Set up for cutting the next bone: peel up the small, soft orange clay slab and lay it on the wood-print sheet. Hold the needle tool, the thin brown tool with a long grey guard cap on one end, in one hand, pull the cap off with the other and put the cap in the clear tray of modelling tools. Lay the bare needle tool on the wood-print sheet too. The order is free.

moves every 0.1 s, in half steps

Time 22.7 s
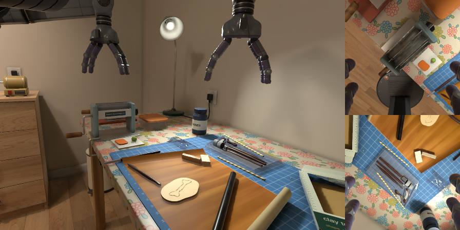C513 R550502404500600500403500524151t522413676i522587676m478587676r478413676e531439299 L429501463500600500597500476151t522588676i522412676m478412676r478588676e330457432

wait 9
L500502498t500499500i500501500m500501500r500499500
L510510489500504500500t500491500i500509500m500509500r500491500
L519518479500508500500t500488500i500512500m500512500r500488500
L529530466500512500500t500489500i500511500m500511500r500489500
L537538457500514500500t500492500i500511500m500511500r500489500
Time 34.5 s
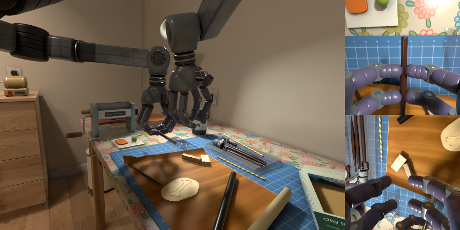C513 R517537397519596519424526441025t522474674i522518674m478518674r478481674e526435288 L487556418500600500587500549003t522512655i522490655m478490655r478513655e382481419

R479520495501484494500t500499502r500493502 L510498514500466498500
R484516496501488494500 L510498512502470498500
R486512496501492496500 L507498507502478500500
R490508499500494498500 L503498505500486500500
R494506499 L502498502
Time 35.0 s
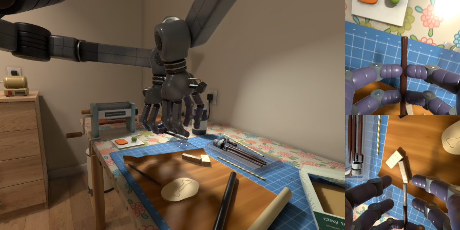C513 R512541396521595522433531433031t522475676i522525676m478525676r478475676e527435289 L490555421500600500571500571003t522512655i522490655m478490655r478513655e384481418

L500500502500498500500
L500500500
hold
hold
hold
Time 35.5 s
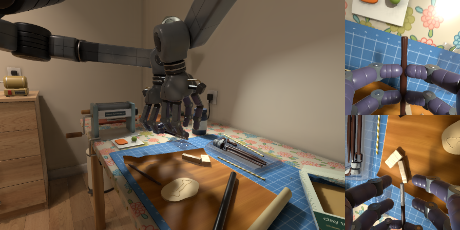C513 R511542396521595522433531432031t522475676i522525676m478525676r478475676e527436289 L490555421500600500569500572003t522512655i522490655m478490655r478513655e384481417

R503514505t500502499i500498499m500498499r500501500
R507528509t500510496i500486495m500486495r500513496
R507532509t500504500i500496500m500496500r500503500
R505528509t500507498i500490497m500490497r500510497
R503520507t500516494i500477490m500477490r500523490
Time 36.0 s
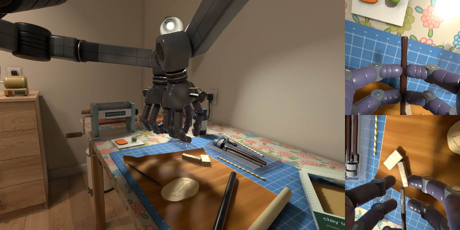C513 R513548398521595522433531432018t522481675i522518674m478518674r478481674e530440292 L490555421500600500570500572003t522512655i522490655m478490655r478513655e384481417

R501514504t500502499i500496499m500496499r500504499
R502508500t500493503i500510504m500510504r500491504
Rm500514506r500487506
Rm500512504
Rm500504501r500497501
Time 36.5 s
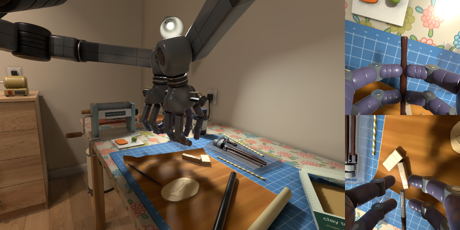C513 R514551398521595522433531432019t522480675i522519675m478519676r478481676e530442293 L490555421500600500569500572003t522512655i522490655m478490655r478513655e384481417

hold
Rm500499500
Rt500504500i500496500m500495500r500505500
hold
Rt500504500i500496500m500494500r500505500
Rt500504500i500496500m500494500r500506500
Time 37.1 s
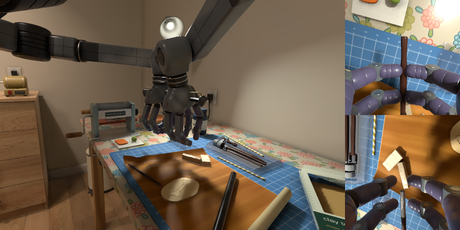C513 R513550398521595522433531432015t522483676i522517676m478517676r478484676e530442293 L490555421500600500570500572003t522512655i522490655m478490655r478513655e384481417

Rt500504500i500496500m500495500r500505500
Rt500504500i500496500m500494500r500506500
Rt500504500i500496500m500494499r500506499
Rt500504500i500496500m500499499r500501499
Rt500504500i500496500m500500499r500500499
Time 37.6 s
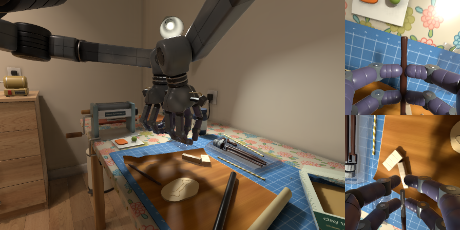C513 R513550398521595522433531432003t522489676i522511676m478513677r478488677e530442293 L490555421500600500569500572003t522512655i522490655m478490655r478513655e384481417

Rt500504500i500496500
R500500500t500504500i500495500
R502500498t500506497i500490495m500488495r500512495
R505500497t500516491i500475486m500472486r500528486
R507498495t500512493i500482490m500479490r500521490
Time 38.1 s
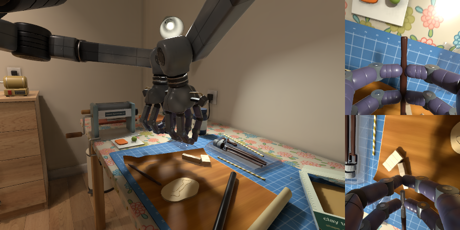C513 R514551398521595522433531432000t522493675i522507675m478511675r478490675e530441293 L490555421500600500570500572003t522512655i522490655m478490655r478513655e384481417

R512498488t500504497i500493496m500490496r500510496
R519498481t500499500i500500499m500497499r500503499
R526496474t500499500
R535496465
R538496463
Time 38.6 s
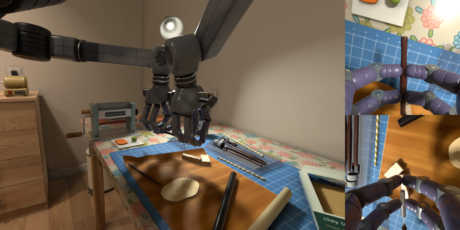C513 R520550392522595522433531432000t522491675i522508675m478512676r478489676e525433288 L490555421500600500570500572003t522512655i522490655m478490655r478513655e384481417

R531496468t500506497i500491496m500488495r500512495
R521498481t500518490i500474486m500471485r500529485
R509500491t500522488i500469482m500465480r500534480
Rt500515492i500479488m500474486r500525486
Rt500508496i500488494m500489495r500511495
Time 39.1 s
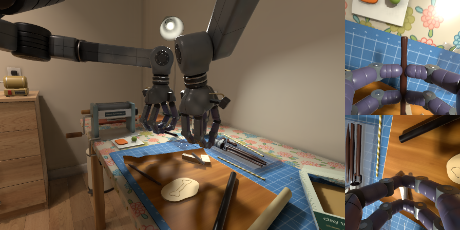C513 R525550387521595522433531432000t522493674i522506674m478506673r478495673e521428285 L490555421500600500570500572003t522512655i522490655m478490655r478513655e384481417

Rt500501499i500498499m500498499r500501499
Rt500497502i500503503m500502503r500498503
R498500500500504502500t500484501i500516502m500515502r500484502 L493498505t500485490i500525482m500525481r500475484
R498502502499512504500t500477501i500524502m500522501r500477501 L482496514t500483489i500527480m500527479r500473482
R495504503501520508500t500473500i500528500m500528500r500472500 L470494526i500527479r500473481e467506517
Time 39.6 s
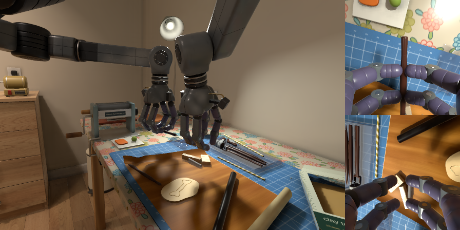C513 R525550387521595521430530435022t522478676i522519676m478518676r478482676e522428285 L489555422500600500570500572002t522512655i522490655m478490655r478513655e383481419

R493506503501530510500t500476500i500527500m500527500r500473500 L458494536m500528478
R495506503500534512500i500517500m500518500 L450494541
R493508503500536512500t500493500m500509500r500491500 L449490543
R493508503500536512500 L454492540
R495508503500536512500 L461494531
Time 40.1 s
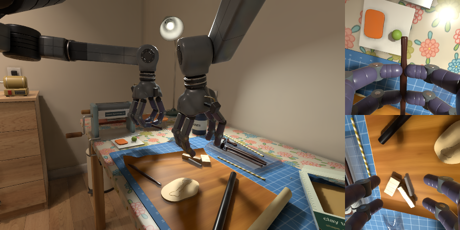C513 R523552388516597516411521461070t522455676i522545676m478544676r478456676e525432288 L476553433501600501570499572002t522512655i522490655m478490655r478513655e370481425

R495506503498536512500t500501500 L470496524
R494506501499534510500i500499500 L479496517
R493508503499536510500m500499500r500501500 L486498510
R494508501499536510500t500501500 L493498505
R495508503499536510500
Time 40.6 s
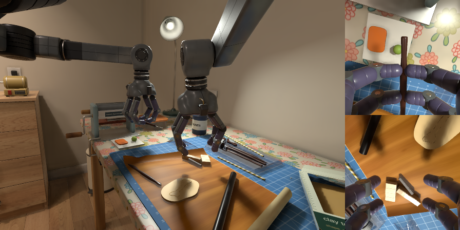C513 R521554388510599511401511494069t522456676i522544676m478544676r478456676e527437290 L471552437500600500570500572002t522512655i522490655m478490655r478513655e365480427

R495508503497536510500
R493508503497536510500
R493508503497536508500
R495506503495536507500
R493506503495536507500
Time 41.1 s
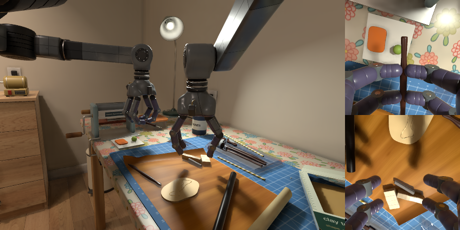C513 R520556389505600505404503528069t522456676i522544676m478543676r478456676e530442293 L471552437500600500570500572002t522512655i522490655m478490655r478513655e365480427

R495508503495534505500
R494508501495532505500
R496504501497526506500
R498502502497518504500
R498502502498510502500 Li500528478r500473482
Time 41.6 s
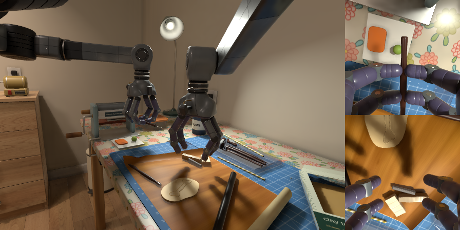C513 R519558390500600500415500553069t522456676i522544676m478543676r478456676e532446295 L471552437500600500570500572002t522512655i522490655m478490655r478513655e365480427

R498502500
hold
hold
hold
R496516499500508500500
R492534499500514500500
